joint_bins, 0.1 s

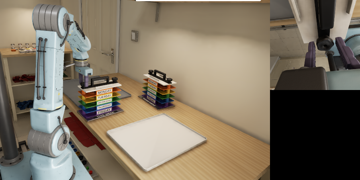R joints -37 6 14 113 -22 73 24, 304 290 190, -1 0 -100, 12 -99 0, 41. Torso joints 470. Base. Camera -80 -673 546, 57 74 -36, 81 -59 6

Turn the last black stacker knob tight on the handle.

130 126 131 131 129 127 90 146 128 128 128 128
